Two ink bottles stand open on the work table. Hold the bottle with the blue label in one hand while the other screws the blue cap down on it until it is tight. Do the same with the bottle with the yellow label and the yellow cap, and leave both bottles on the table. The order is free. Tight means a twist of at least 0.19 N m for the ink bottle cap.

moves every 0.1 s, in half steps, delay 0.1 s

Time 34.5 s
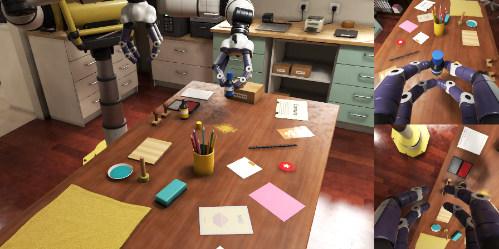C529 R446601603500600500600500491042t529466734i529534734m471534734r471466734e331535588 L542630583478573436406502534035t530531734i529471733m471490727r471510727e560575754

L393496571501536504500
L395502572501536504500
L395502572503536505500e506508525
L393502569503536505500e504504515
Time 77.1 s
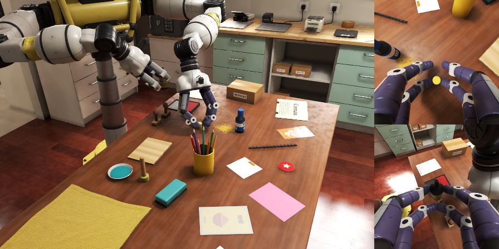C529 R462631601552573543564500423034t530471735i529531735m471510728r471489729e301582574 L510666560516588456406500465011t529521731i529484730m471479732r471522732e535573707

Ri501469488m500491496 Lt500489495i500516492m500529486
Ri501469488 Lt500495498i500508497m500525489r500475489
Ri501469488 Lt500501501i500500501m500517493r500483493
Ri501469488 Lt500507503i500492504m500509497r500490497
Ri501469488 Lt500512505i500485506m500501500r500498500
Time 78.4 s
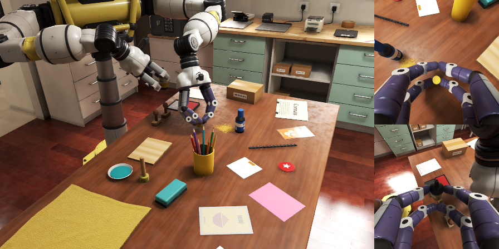C529 R462631601552573543564500423034t530471735i529531735m471510728r471489729e301582574 L510661560516588456406500465000t530515728i529494726m471479732r471521732e535572708

Ri501469488 L488408520502510500500t500512504i500484506m500501500r500499500
Ri501469488 L483394528502516500500t500514505i500480508m500495502r500506502
Ri501469488 L480388535502520500500t500501500i500499500m500510496r500491496
Ri501469488 L478392537502522500500t500485494i500520491m500524489r500476489
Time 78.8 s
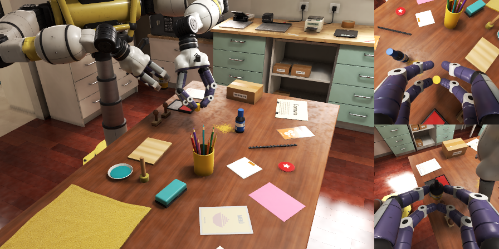C529 R462631601553573543564500423034t530471735i529531735m471510728r471489729e301582574 L506638566512588454403501475025t530527733i529477732m471477733r471524733e540561714

Ri501469488 L477392539502524502500t500476491i500532485m500532485r500467485e520448538
Ri501469488 L473396542504526503500t500483493i500523489r500469486
Ri501469488 L466398547504532503500t500492498i500510496m500527489r500473489
Rt500521493i501469488 L455410553504538501500t500499500i500502500m500520493r500481493
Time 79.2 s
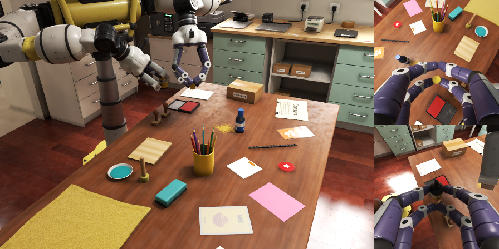C529 R462631601553573543564500423034t530471735i529531735m471510728r471489729e301582574 L501619573505588452400501491000t530514728i529494725m471480731r471521731e543553721

Ri502469488 L448426558504544501500t500505502i500495503m500512497r500489497
Ri502469488 L439436563504548503500t500510503i500487505m500504499r500496499
Ri502469488m500492496 L437446562504550503500t500513504i500482507m500497501r500503501
Rt500520493i502470489m500493497r500507497 L435452562504552503500t500499500i500499500m500512495r500488496
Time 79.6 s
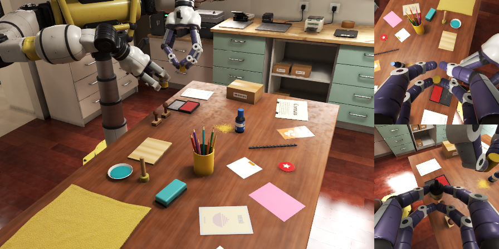C529 R462631601553573543564500423034t530471735i529531735m471510728r471489729e301582574 L489603586490588453403501523009t530521731i529486729m471479733r471522732e547548729

Ri502471489m500494497 L429458563504552503500t500485494i500520491m500526488r500474489e508496515
Rt500519494i502472490m500494498r500506498 L425470560504548503500t500478491i500530486m500532485r500467485
Ri502472490m500495498 L428498545504536503500t500486494i500521490
Ri502473490r500505498 L437526526504522503500t500493497i500511495m500526488r500473488
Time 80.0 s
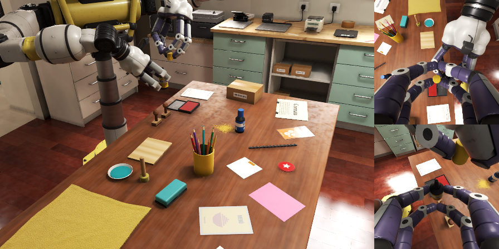C529 R462631601553573543564500423034t530471735i529531735m471510728r471489729e301582574 L472596599475588459417502556000t530513728i529493726m471481732r471520732e549548733

Rt500518493i502474491m500496498 L450540510t500499499i500503499m500518492r500481492
Rt500517494i502475492m500497499r500503499 L467532505t500505502i500495502m500511496r500489496
Rt500516494i502477492m500498499r500502499 L483516503t500510504i500487505m500503500r500497499
Ri502477492m500499499r500501499 L494506501t500513505i500481507m500496502r500504501
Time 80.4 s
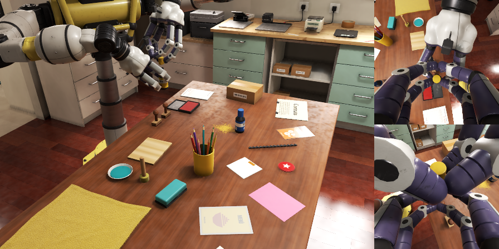C529 R462631601552573543564500423034t530471735i529531735m471510729r471488729e301582574 L464602601473588462419501559004t530518730i529489728m471480732r471521732e549551731

Rt500515494i502478492 Lt500505502i500492504m500504499r500496499
Rt500515495i502478493m500499500 Lt500490496i500513494m500519492r500481492
Rt500516494i502476492m500497499r500503499 L500500500t500477490i500531485m500533484r500467485
Rt500518493i502473490m500495498r500505498
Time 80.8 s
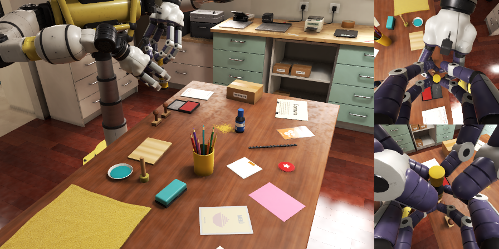C529 R462631601552573543564500423034t530471735i529531735m471511729r471488729e301582574 L464602601473588462419500559006t530518730i529487729m471483731r471517731e549551730

Rt500518494i502474491 Lt500487495i500518492m500521490r500479490
Ri502474491 Lt500514507i500483509m500487507r500513507
Ri502474491 Lt500511507
Rt500517494i502474491 Lt500512504i500485507m500489505r500511505
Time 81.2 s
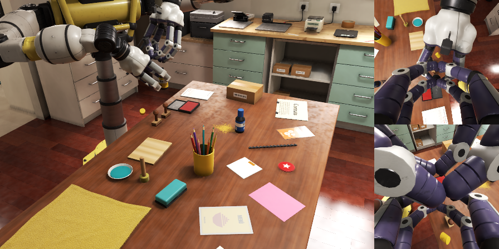C529 R462631601552573543564500423034t530471735i529531735m471510728r471488729e301582574 L464602601472588462419500559003t530518731i529489730m471487731r471513731e549551730

Ri502475491m500496499r500504499 Lt500498498i500503499m500504498r500496498
Ri502475491m500497499r500503499 Lt500497498i500504498m500504498r500496498
Ri502475491 Lt500490497i500514495m500514495r500486495
Ri502475491 Lt500484495i500521491m500521491r500479491
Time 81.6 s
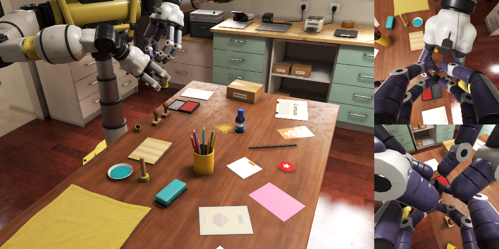C529 R462631601552573543564500423034t530471735i529531735m471510729r471488729e301582574 L464602601472588462419500559010t530520732i529485732m471485732r471515731e549551730

Rt500516494i502476492 Lt500483493i500524489m500524489r500476489
Ri502476492 Lt500507504i500486505m500488504r500512504
Ri502476492m500498499r500502499 Lt500509505i500485506r500513505
Ri502476492 Lt500509504m500487504
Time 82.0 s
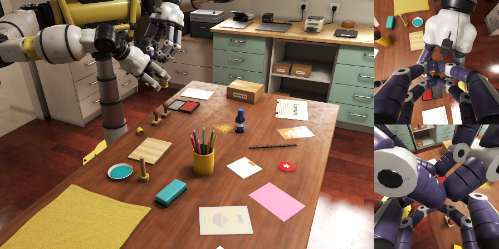C529 R462631601552573543564500423034t530471735i529531735m471510729r471488729e301582574 L464602601472588462419500559001t530516732i529489730m471487731r471513731e549551730

Ri502476492 Lt500508501i500489502m500489502r500511502
R489500490i502476492m500497499r500503499 Lt500514500i500485501m500485501r500515501
R475500478500502500500i502476491e472496497 Lr500513500
R458500462500506498500i502476491e450498496 Li500491500r500508500
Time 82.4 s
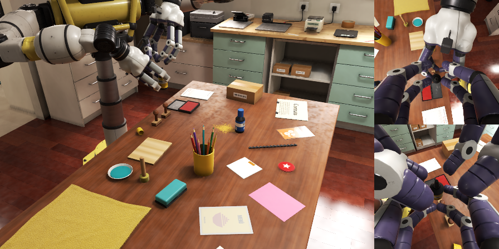C529 R461632599552573543564500423034t530471735i529531735m471511729r471488729e301582574 L464602601472588462419500559034t530531734i529471735m471470735r471530735e549551730

R445498450500508498500i502476492e438496496
R432502434500512500500i502476492
R428506423502514500500i502476492 L498502498
R425512413502518500500i502476492 L489508492497492504500m500501500
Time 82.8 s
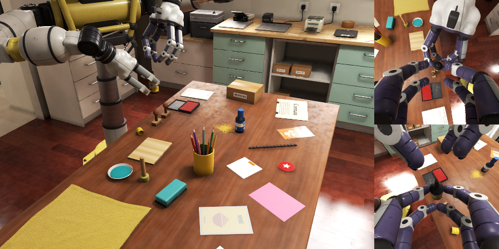C529 R449632588556573539558499418034t530471735i529531735m471511729r471488729e288581573 L464602601472588462419500559045t530535735i529465734m471465735r471535735e549551731

R430516407502520500500i502476492 L477518482493480505500
R439522407500522502500i502476492e436500506 L464530472487466506500
R441522405500524502500i502476492e438500508 L451536463482458509500
R441522403500524500500i502476492e442502509 L443540462478454509500
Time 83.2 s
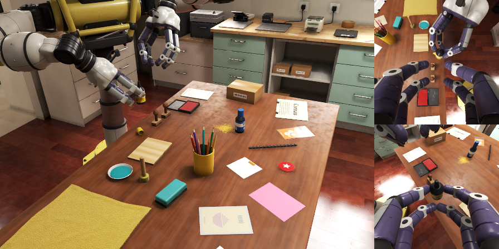C529 R435636566562573529543500410034t530471735i529531735m471511729r471488729e270583574 L458607594478584450408500540045t530535734i529465734m471465735r471535735e548552729

R439524403500524500500i502476492e444500509 L443538462476454508500
R441526405500524502500i502476492e445502511 L441540462475454506500
R443522405498526502500i502476492 L442542460475454504500
R441520403498526500500i502476492 L441540456474454500500
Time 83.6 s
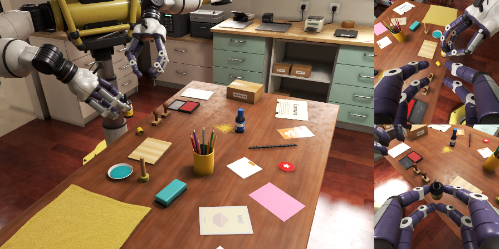C529 R424641548565573521529501404034t530471735i529531735m471511729r471488729e262584575 L449614586492575434401500512045t530535734i529465734m471466735r471535735e544553722

R441524403498526500500i502476492 L442544456474454498500
R443524403498526500500i502476492 L447554455472454495500
R443522405498526502500i502476492e470496507 L455560454471456493500
R449518416498524502500i502476492e472494508 L467574454469458491500
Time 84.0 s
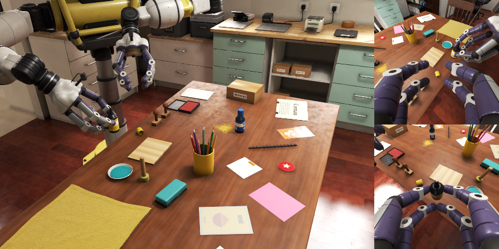C529 R413645527568573509512501401034t530471735i529531735m471511729r471488729e254586577 L439624576516563424402500479045t530535734i529465734m471466735r471535735e529560702

R457516428498520500500i502476492e477494506 L481580456471462489500
R467514444496516499500i502476492e485500504 L490578464474470487500e408556430
R476510460496512501500i502476492 L493568468478476488500e412516443
R487502482i502476492 L496548477481482491500e421486452
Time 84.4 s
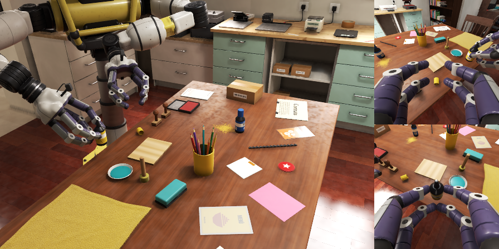C529 R404649512569573501500501400034t530471735i529531735m471511729r471488729e249586579 L437639567540547421411500455045t530535734i529465734m471466735r471535735e510573685

Ri502476492e496496501 L499538484489486492500e433476462
R500498498i502476492 L502518490495492495500e459480479
Ri502476492 Le487488494
Ri502476492
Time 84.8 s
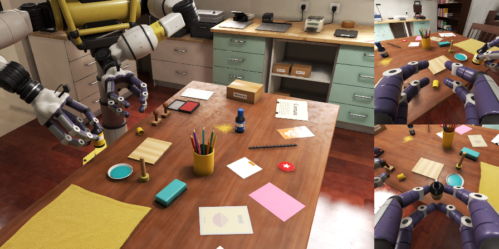C529 R403649510568573498498500400034t530471735i529531735m471511729r471488729e249586579 L437645564548538421415500448045t530535734i529465734m471466735r471535735e496570677

Ri502476492 L500500500
Ri502476492
Ri502476492
Ri502476492 L502508498t500498499i500502499m500503499r500497499e500496500
